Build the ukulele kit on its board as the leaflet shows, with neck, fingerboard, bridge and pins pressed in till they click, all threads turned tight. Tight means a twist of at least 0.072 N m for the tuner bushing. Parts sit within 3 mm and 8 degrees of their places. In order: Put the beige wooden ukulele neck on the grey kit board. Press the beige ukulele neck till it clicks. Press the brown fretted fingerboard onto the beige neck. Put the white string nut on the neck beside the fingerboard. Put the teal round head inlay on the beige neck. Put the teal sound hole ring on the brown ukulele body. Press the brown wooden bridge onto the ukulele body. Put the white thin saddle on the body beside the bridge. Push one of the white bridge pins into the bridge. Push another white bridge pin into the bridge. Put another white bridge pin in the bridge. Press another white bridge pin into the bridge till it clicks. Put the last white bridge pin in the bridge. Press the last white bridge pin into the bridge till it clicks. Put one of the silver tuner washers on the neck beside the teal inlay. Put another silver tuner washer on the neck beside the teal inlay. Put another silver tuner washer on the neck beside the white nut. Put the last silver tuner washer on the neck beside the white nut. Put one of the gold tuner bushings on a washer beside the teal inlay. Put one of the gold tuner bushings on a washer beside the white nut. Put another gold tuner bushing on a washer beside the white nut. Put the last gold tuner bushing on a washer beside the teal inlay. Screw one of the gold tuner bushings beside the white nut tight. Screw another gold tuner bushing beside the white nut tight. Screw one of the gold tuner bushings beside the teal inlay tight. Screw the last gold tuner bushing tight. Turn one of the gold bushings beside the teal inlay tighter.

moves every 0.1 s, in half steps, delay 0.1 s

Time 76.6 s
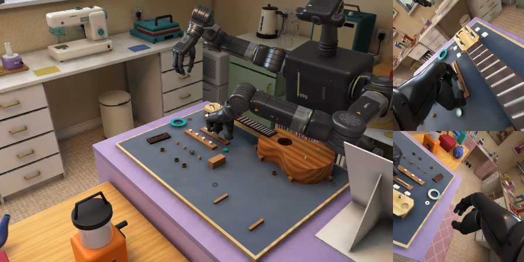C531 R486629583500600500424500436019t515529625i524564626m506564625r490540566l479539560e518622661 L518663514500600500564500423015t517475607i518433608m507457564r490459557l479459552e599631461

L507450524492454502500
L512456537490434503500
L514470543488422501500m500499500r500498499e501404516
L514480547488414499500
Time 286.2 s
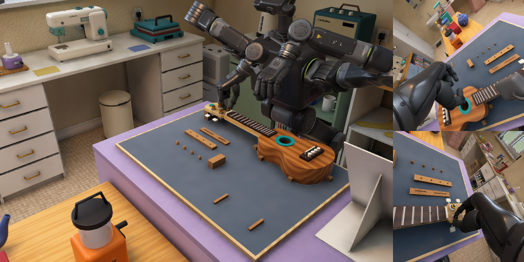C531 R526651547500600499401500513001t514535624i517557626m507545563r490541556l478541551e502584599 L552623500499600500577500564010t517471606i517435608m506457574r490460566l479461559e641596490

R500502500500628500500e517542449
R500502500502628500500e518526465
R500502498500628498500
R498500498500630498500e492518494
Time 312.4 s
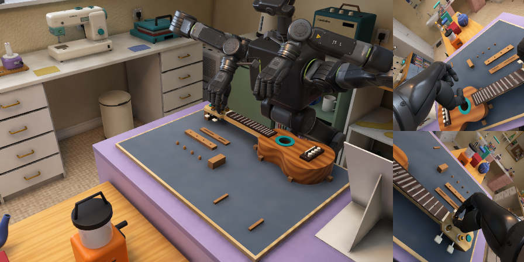C531 R519651541501600500424500436001t515535624i516558625m507544567r491540559l479540553e485592615 L552623500500600500577500564010t517471606i517435608m506457574r490460566l479461559e641596490

R498500498500630502500
R498502500502628500500e590462419
R498502498500628500500t503514495i502488495m500501498r500501499l500501499e566494428
R498500500500630500500e542530432
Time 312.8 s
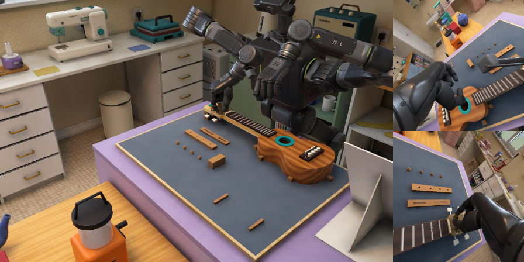C531 R519651541500600499401500517001t514535624i516558625m507545564r490541557l478541552e500587599 L552623500499600500577500564010t517471606i517435608m506457574r490460566l479461559e641596490

R498504500502630500500e535534442
R496502500502630500500i502487496m500500499r500501499e546502460
R496500500500630500500e543484478
R498500500498630500500e527488487
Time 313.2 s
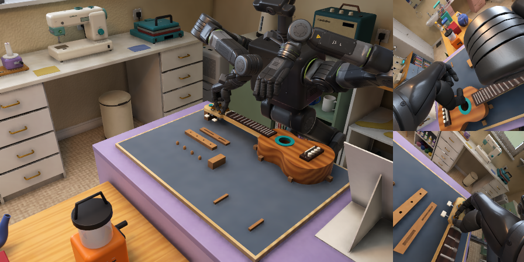C531 R519651541500600500441500581002t515535624i516558625m507545563r490542556l478542551e505592590 L552623500499600500577500564010t517471606i517435608m506457574r490460566l479461559e641596490

R496502498498628500500
R496502496498630498500e459530514
R496502498500630498500e423556530
R496502498500630498500e410556549
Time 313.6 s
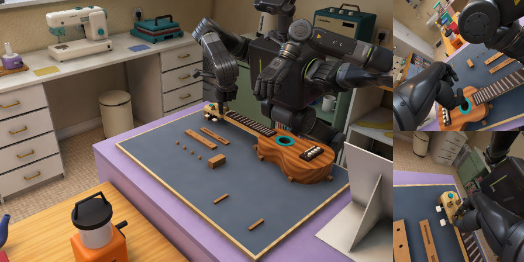C531 R520651541499600499534501594001t515535624i516559625m507545563r490542556l478542551e501598589 L552623500499600500577500564010t517471606i517435608m506457574r490460566l479461559e641596490

R496502498500630500500
R498500498500630500500e423500588
R498500500498630500500
R498502500498630498500
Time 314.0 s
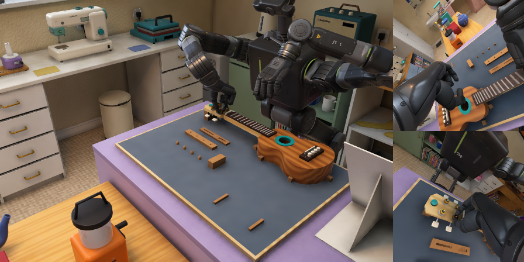C531 R520651541499600501594501534001t515535624i516559625m507545563r490542556l478542551e487602602 L552622500499600500577500564010t517471606i517435608m506457574r490460566l479461559e641596490

R496502498498630498500
R498500498498622498500
R498500498498606500500
R498500498496584500500
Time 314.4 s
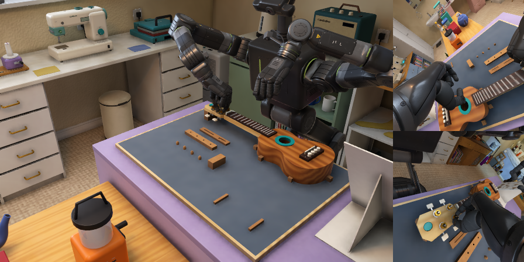C531 R520651541500600501590501456001t515535624i516559625m507545563r490542556l478542551e480594621 L552623501499600500577500564010t517471606i517435608m506457574r490460566l479461559e641596490

R498500498496564500500
R498500498498540500500t501507498i501494498
R498500498500518500500t500501500i500501500
R498498496t500499500
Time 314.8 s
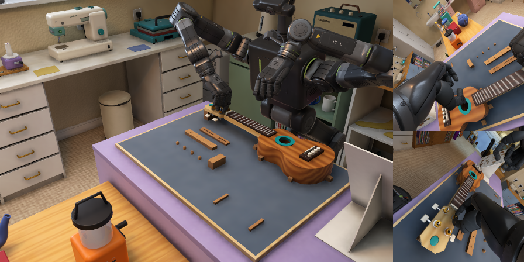C531 R520651541500600500572500430003t515534624i516559625m507545563r490542556l478542551e482588628 L552623500499600500577500564010t517471606i517435608m506457574r490460566l479461559e641596490

R498496496t500499500i500502500
R498494498500490500500t500501500i500500499
R498494500500472500500t500500499i499501500
R498494500500446500500t500496499i499504500
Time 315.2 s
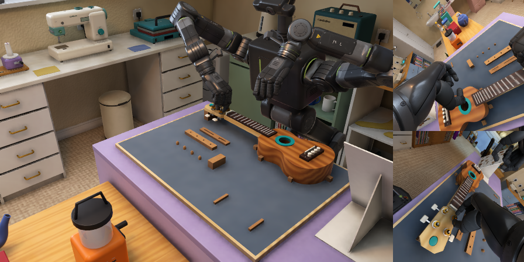C531 R520650541500600500574500433004t515533624i516560625m507545563r490542556l478542551e482588628 L552623500499600500577500564010t517471606i517435608m506457574r490460566l479461559e641596490

R498496498500424500500t500496500m500499503r500499502l500499502
R498498498500404500500t500496500i500503500r500499504l501498503e506536432
R498500498502386500500i500502500m500499507l501498506
R500500500502374500500t500499500m500499504r500499506
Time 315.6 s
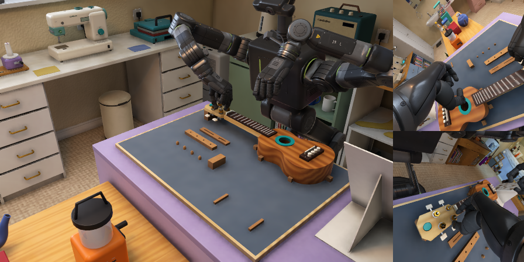C531 R520648542500600499600500491010t515529624i515565625m507544566r490541560l479540554e482598614 L551623500499600500577500564010t517471606i517435608m506457574r490460566l479461559e641596490

R498502498502370500500l500500503
R498504498500370502500m499500502r500499505l500500502
R498502498500368502500r500500502l500500502e566500418
R498502498502374502500m500500502r500500502e579458442
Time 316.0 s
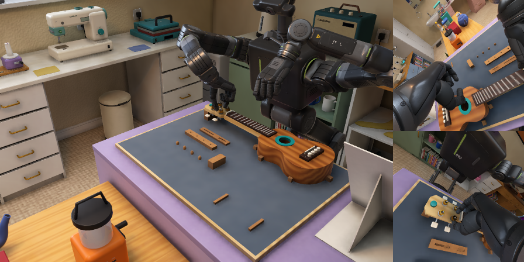C531 R520649542500600499570501571010t515529624i515565625m506543570r490540565l479540558e492604595 L552623500499600500577500564010t517471606i517435608m506457574r490460566l479461559e641596490

R498502498502380502500m500500502e594414461
R496502498502382502500m500500502e591406481
R494502500500380502500m500500502e566426495
R494502500500376502500m500500502
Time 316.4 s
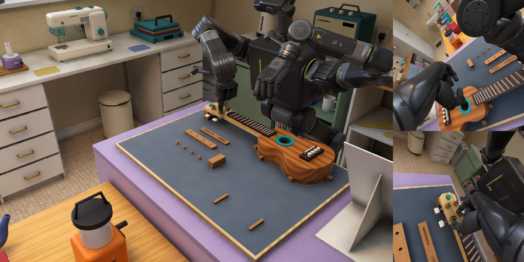C531 R520648542500600500498500600010t515529624i515565625m506543572r490540566l479540559e508591588 L552623500499600500577500564010t517471606i517435608m506457574r490460566l479461559e641596490

R494502498500370502500m500500502e495476520
R494502498500370500500e467494528
R494502496500370500500e456498536
R496500496500372500500e465472552
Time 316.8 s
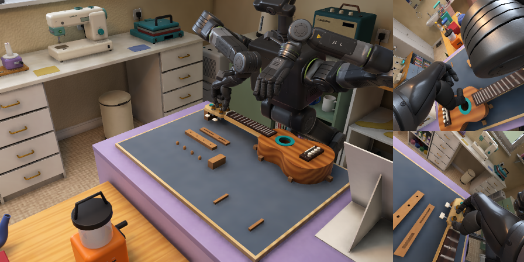C531 R519648542500600500422500563010t515529624i515565625m506543574r490540566l479540559e503590593 L552622500499600500577500564010t517471606i517435608m506457574r490460566l479461559e641596490

R498502496500370500500e479446567
R498500498500370500500
R498504500500372500500
R496502498500372500500
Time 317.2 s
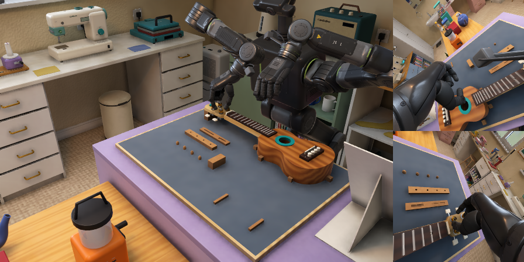C531 R519648541500600500402500480010t515529624i515565625m506543574r490540566l479540559e495584606 L552623500499600500577500564010t517471606i517435608m506457574r490460566l479461559e641596490

R496504498500370500500
R498504500500374500500
R498508500500390498500
R498512498500410498500
